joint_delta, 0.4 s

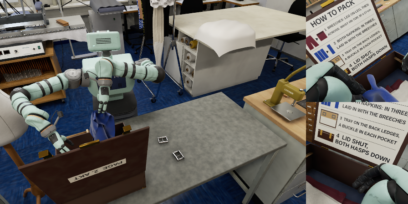R joints 81 79 -59 94 119 -59 52, 597 -235 226, -9 50 -86, 99 12 -3, 45, tips 12 10 105, 18 68 106, 3 68 106. L joints 115 31 -55 84 108 -114 126, 533 -81 365, 0 -31 -95, -99 -10 3, 0, tips 12 -31 106, 18 -42 105, 4 -41 106. Torso joints 193. Base. Camera 1261 -24 935, -77 20 -61, 27 96 -2

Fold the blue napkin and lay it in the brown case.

R406523557515588603418501t500500500i500500500m500500500 L535516541458504508476500t507459474i496526485m500514491 B500500500
